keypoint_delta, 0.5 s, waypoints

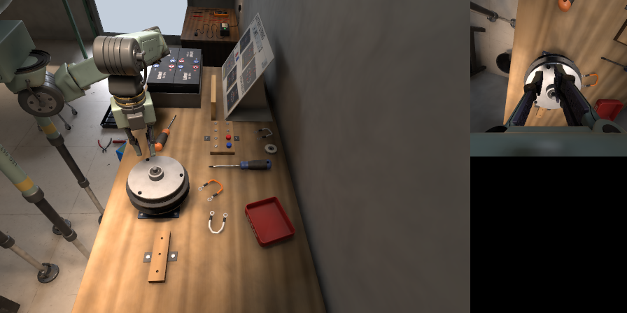R -204 483 469, 1 100 0, 93 0 38, 20. Camera 636, 5 73 68, 100 -7 0

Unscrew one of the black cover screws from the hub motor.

R499536499
